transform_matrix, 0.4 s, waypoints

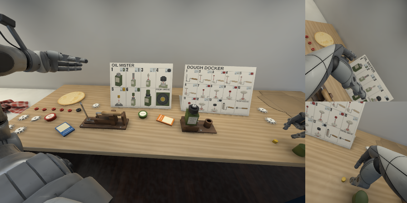R 739 -329 79, -10 27 -96, 95 30 -2, 17, tips 15 27 134, 17 74 135, 7 47 80, -11 43 72. L 377 545 358, 91 -32 -25, -24 -92 32, 104, tips 9 10 133, 25 -112 135, 6 -113 135, -11 -113 131. Base. Camera 129 46 493, 69 42 -59, 52 -86 0
right matrix: -0.287 0.952 -0.103 0.739 0.913 0.305 0.273 -0.329 0.291 -0.016 -0.957 0.079; gripper: 0.017; thumb: 0.015 0.027 0.134; index: 0.017 0.074 0.135; middle: 0.007 0.047 0.080; ring: -0.011 0.043 0.072
left matrix: 0.328 -0.240 0.914 0.377 0.231 -0.917 -0.324 0.545 0.916 0.317 -0.245 0.358; gripper: 0.104; thumb: 0.009 0.010 0.133; index: 0.025 -0.112 0.135; middle: 0.006 -0.113 0.135; ring: -0.011 -0.113 0.131
base: 0.000 0.000 0.000

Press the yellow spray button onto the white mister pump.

right matrix: -0.379 0.917 -0.123 0.729 0.873 0.398 0.282 -0.329 0.308 0.000 -0.951 0.046; gripper: 0.018; thumb: 0.014 0.027 0.134; index: 0.016 0.075 0.135
left matrix: 0.327 -0.240 0.914 0.377 0.231 -0.918 -0.323 0.545 0.917 0.316 -0.244 0.358
